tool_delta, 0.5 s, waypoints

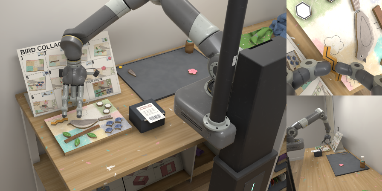R -260 1057 1359, 0 99 -13, -4 -13 -99, 6, tips 0 -18 158, 30 113 167, 0 11 160, -30 110 168. Base. Camera 1136, 2 60 80, 100 -3 0

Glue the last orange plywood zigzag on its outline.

R422549528500501487494t500503498i500503498m500497499r500500500 B500500500
